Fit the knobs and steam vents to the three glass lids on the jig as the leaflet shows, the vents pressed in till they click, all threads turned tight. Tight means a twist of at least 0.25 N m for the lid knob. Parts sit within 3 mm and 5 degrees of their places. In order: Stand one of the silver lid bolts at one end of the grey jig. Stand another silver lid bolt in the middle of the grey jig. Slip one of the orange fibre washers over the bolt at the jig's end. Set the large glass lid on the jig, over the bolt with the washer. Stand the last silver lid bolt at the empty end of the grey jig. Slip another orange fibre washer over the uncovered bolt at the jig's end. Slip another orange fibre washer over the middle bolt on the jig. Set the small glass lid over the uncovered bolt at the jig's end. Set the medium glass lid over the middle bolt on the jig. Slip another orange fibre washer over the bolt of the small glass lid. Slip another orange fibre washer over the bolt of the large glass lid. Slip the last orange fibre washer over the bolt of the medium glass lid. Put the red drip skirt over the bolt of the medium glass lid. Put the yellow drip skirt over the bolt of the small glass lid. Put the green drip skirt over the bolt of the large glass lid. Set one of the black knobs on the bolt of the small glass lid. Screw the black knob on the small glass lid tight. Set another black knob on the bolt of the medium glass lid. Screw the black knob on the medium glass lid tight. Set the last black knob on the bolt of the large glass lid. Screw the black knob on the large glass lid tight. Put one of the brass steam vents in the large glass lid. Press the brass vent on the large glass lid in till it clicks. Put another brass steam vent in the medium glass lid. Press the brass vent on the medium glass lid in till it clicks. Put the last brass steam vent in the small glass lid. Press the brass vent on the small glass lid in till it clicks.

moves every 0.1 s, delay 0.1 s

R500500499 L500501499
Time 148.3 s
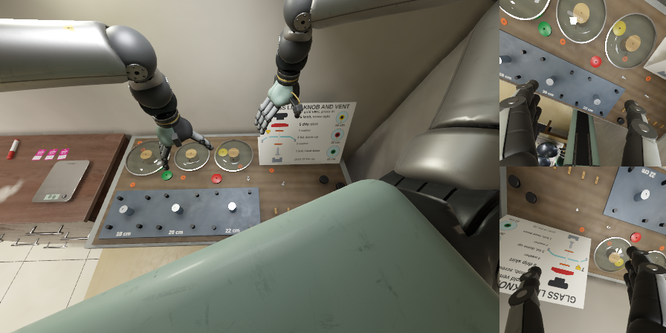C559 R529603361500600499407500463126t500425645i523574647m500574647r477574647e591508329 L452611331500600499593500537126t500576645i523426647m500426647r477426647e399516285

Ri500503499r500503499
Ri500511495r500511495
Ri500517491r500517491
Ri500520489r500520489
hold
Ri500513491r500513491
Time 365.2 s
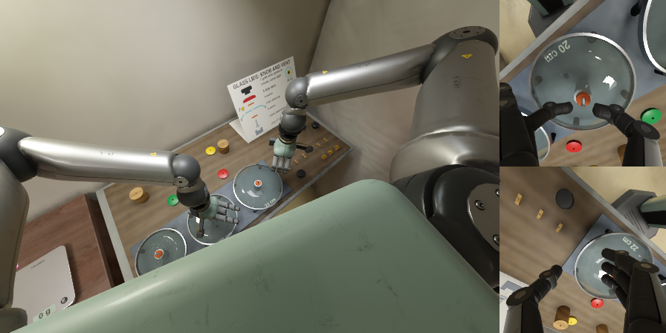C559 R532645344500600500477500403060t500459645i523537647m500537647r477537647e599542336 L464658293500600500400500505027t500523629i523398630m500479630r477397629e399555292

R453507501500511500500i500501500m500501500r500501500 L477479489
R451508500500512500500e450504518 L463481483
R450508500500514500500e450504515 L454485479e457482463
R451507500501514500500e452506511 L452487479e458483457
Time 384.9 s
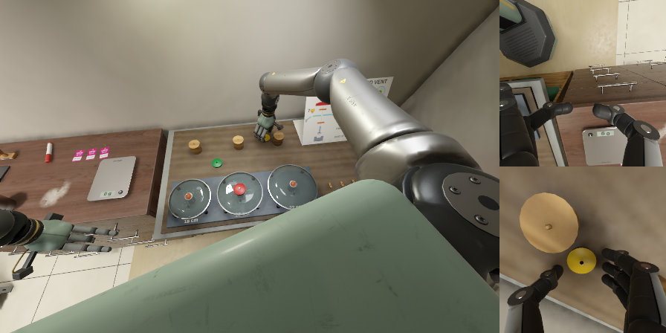C559 R524672405500600500431500427060t500460645i523537647m500538647r477537647e556561348 L368643271500600500400500505027t500523629i523398630m500479630r477397629e359547203

R501506498
R501503499
hold
hold
hold
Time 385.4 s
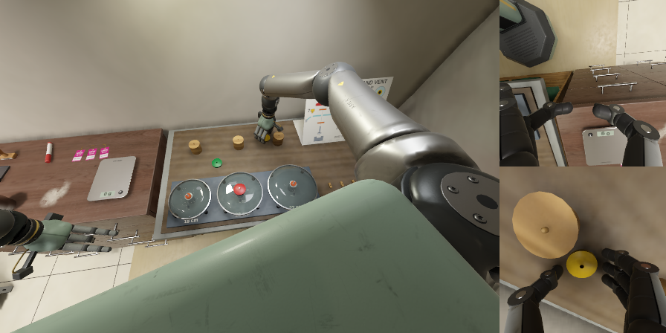C559 R525674405499600500431500427060t500460645i523537647m500538647r477537647e555562347 L368643271500600500400500505027t500523629i523398630m500479630r477397629e359547203

R500502499
R500504500500500499500
R500505500
R501504500500500500500
R501504499
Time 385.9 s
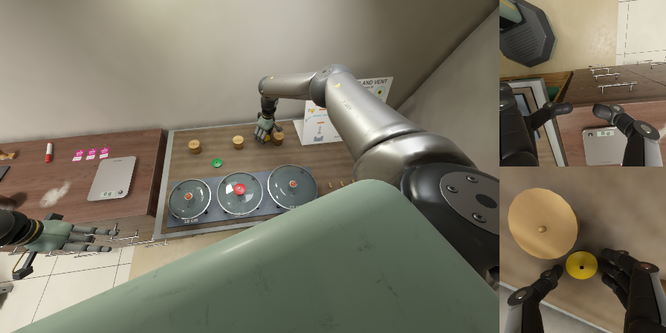C559 R524675405500600500431500427060t500460645i523537647m500538647r477537647e553564347 L368643271500600500400500505027t500523629i523398630m500479630r477397629e359547203

R501504499
hold
hold
hold
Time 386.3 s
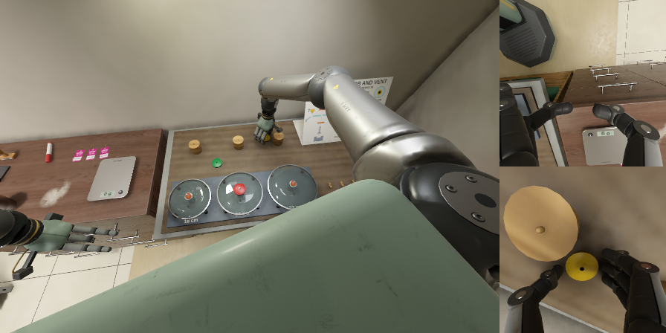C559 R524676405500600500431500427060t500460645i523537647m500538647r477537647e553564347 L368643271500600500400500505027t500523629i523398630m500479630r477397629e359547203

Ri500501500
R501502499500500500500
Rt500502500i500499500m500498500r500498500
Rt500505500i500495500m500495500r500495500
R501502499500500500500
Rt500505500i500495500m500495500r500495500
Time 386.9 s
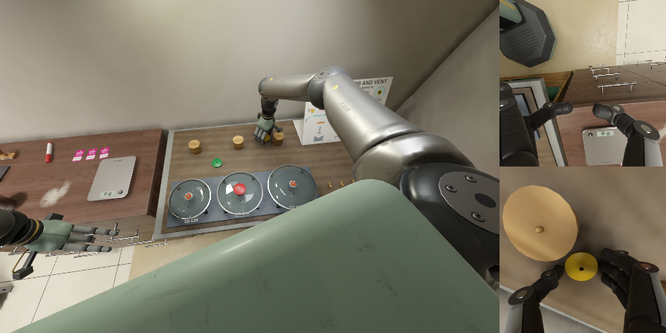C559 R524676405500600500431499427056t500462645i523535646m500536647r477535647e553564347 L368643271500600500400500505027t500523629i523398630m500479630r477397629e359547203

Rt500505500i500495500m500495500r500495500
Rt500505500i500495500m500495500r500495500
Rt500506500i500495500m500495500r500495500
Rt500501500i500495500m500500499r500495500
Ri500495500m500500499r500495500
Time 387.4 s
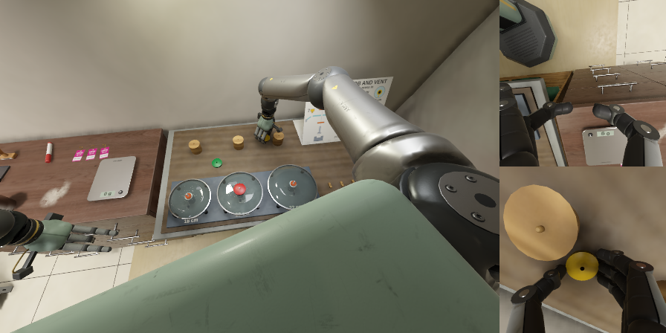C559 R524676405500600500431500427049t500466645i523529647m500532647r477529647e552565347 L368643271500600500400500505027t500523629i523398630m500479630r477397629e359547203

Ri500495500r500495500
Ri500495500m500500501r500495500
Ri500495500m500500501r500495500
Ri500495500r500495500
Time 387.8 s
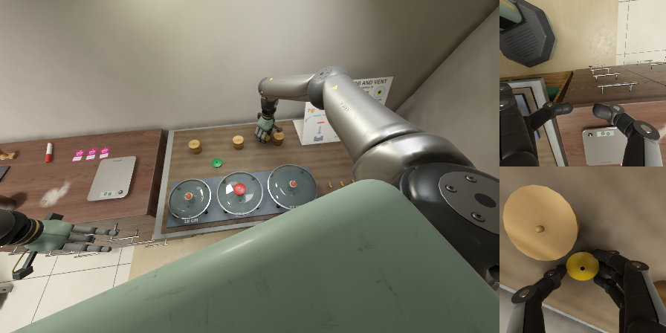C559 R524676405500600500431500427050t500466645i523524647m500533647r477523647e552564347 L368643271500600500400500505027t500523629i523398630m500479630r477397629e359547203

Ri500501500r500495500
Ri500501500r500495500
Ri500499500m500499500r500499500
Rt500505499i500496499m500498499r500499499
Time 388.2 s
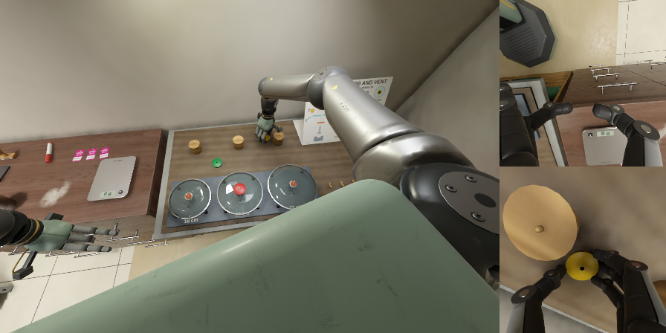C559 R524676405500600499431499427050t500465645i523524647m500533647r477519647e552565347 L368643271500600500400500505027t500523629i523398630m500479630r477397629e359547203

Rt500506499m500497499
Rr500499499
Rm500498500r500498500
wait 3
R501501499
R501499499
R501496499
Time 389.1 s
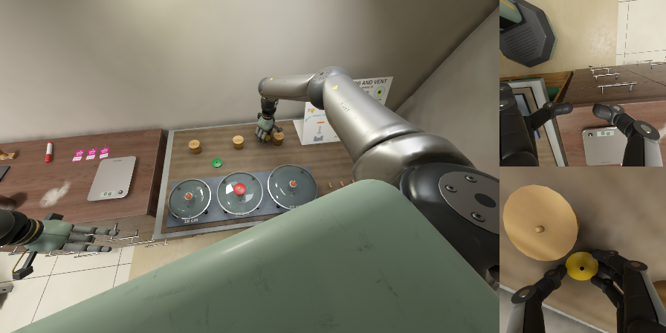C559 R524676405500600500431500427048t500466645i523523646m500532646r477519647e552564347 L368643271500600500400500505027t500523629i523398630m500479630r477397629e359547203

R501494499
R501494499
R501495499
hold
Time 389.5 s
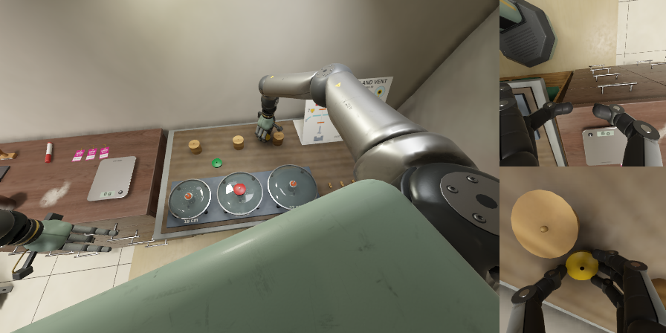C559 R525674405500600500431500427048t500466645i523523646m500532647r477519647e554563347 L368643271500600500400500505027t500523629i523398630m500479630r477397629e359547203

hold
hold
R493493492
R485485484
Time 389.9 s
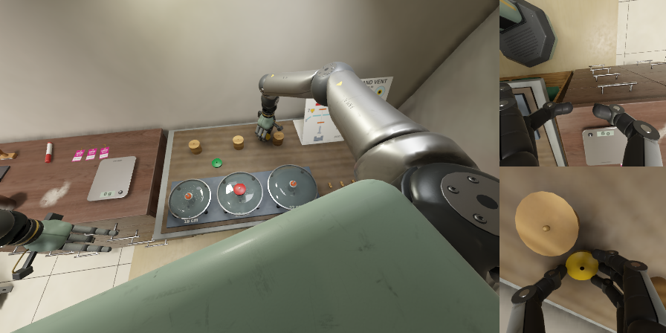C559 R524673404500600499431500427048t500466645i523523646m500532647r477519647e554562347 L368643271500600500400500505027t500523629i523398630m500479630r477397629e359547203

R478477477
R473474473
R470471471
R470471470
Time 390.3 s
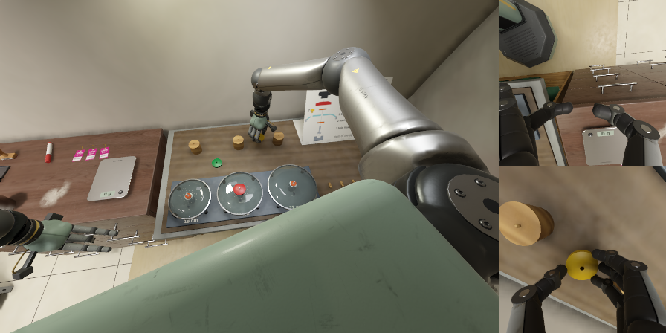C559 R513662395500600500431500427048t500466645i523523646m500532647r477519647e559555348 L368643271500600500400500505027t500523629i523398630m500479630r477397629e359547203

R470472470499500501500
R470474470t500504499i500497500m500497500r500498499
R469479468i500497500r500497499
R472486472t500502500i500499500r500497500
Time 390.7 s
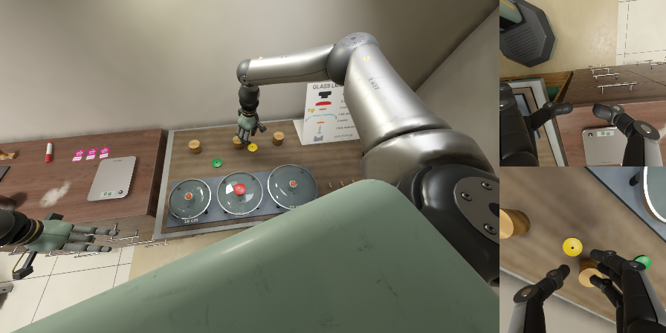C559 R500650382499600500431499427041t500471644i523520646m500530646r477517646e559548349 L368643271500600500400500505027t500523629i523398630m500479630r477397629e359547203

R486495486t500504501i500496501m500495500r500496501
hold
Rt500504500m500495500r500496500
R502501499500500500500t500505500i500495500m500495500r500494500
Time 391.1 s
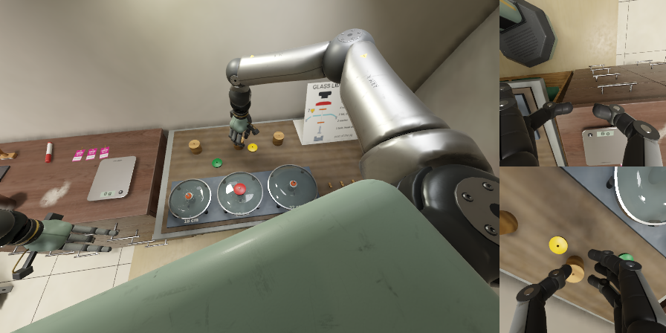C559 R494648377499600499431499427033t500474645i523516647m500525646r477513647e556547349 L368643271500600500400500505027t500523629i523398630m500479630r477397629e359547203

R501500499t500505500i500494500m500495500r500494500
Ri500494500m500495500r500495500
Rt500505500i500494500m500495500r500494500
Rt500505500i500494500m500495500
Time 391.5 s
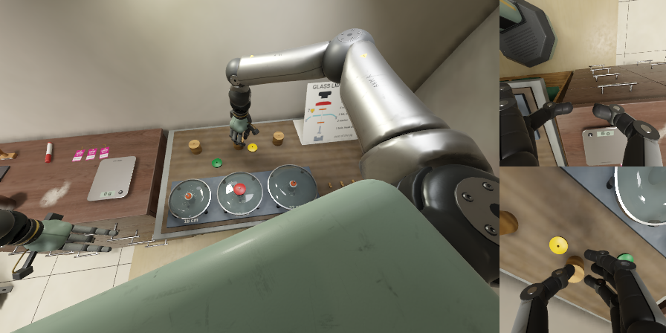C559 R494647377500600499431499427023t500479645i523511647m500520646r477508647e556547349 L368643271500600500400500505027t500523629i523398630m500479630r477397629e359547203

Rt500505500i500494500m500495500
Rt500505500m500495500
Rt500505500m500495500
Rt500505500m500495500
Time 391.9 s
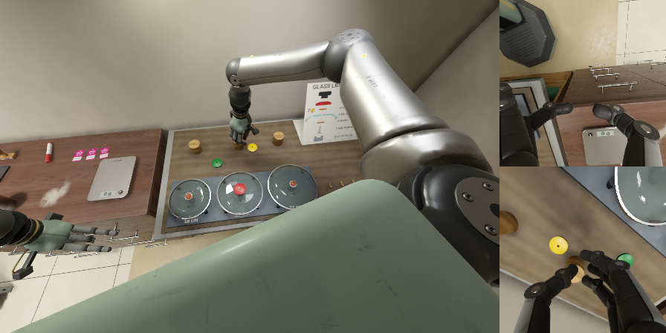C559 R494648377500600499431499427013t500484645i523505647m500514646r477504647e556547349 L368643271500600500400500505027t500523629i523398630m500479630r477397629e359547203

R501501499t500502500i500505500m500497500r500506500
R508504496500498500500t500498500i500510500m500502500r500511500
R517508492500496500500t500493500i500513500m500507500r500514500
R525513490500493500500t500490500i500514500m500510500r500514500
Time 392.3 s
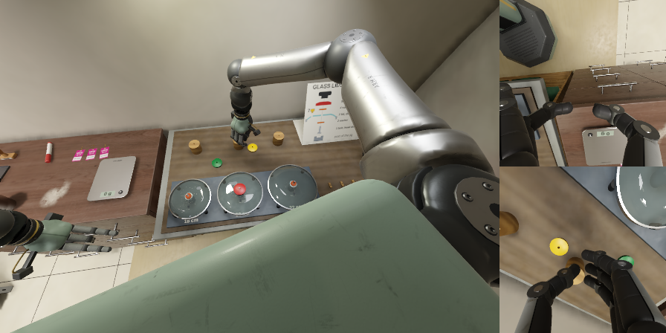C559 R496649376500600499433499426008t500486645i523510647m500512646r477510647e557547349 L368643271500600500400500505027t500523629i523398630m500479630r477397629e359547203

R530517490501489500500t500488500i500514500m500512500r500513500
R527521497501487500500t500487500i500513500m500512500r500513500
R519522507500485500500t500487500i500513500m500513500r500513500
R508522517500487500500t500487500i500512500m500512500r500512500
